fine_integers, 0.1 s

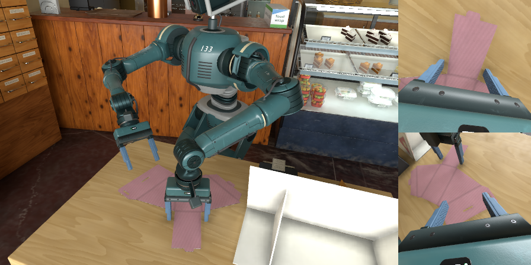R 509 174 78, 13 70 -71, 98 -20 -1, 80. L 516 392 15, 0 0 -100, 71 -71 0, 92. Base. Camera 883 776 602, -62 -60 -51, -71 70 4
50918,17435,7787,-19528,-15919,-7997,8000,51647,39156,1533,-28993,-11968,-7,9200,0,0,0

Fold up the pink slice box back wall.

50920,17430,7780,-19527,-15917,-7997,8000,51645,39156,833,-29002,-11956,-32,9200,2,0,0
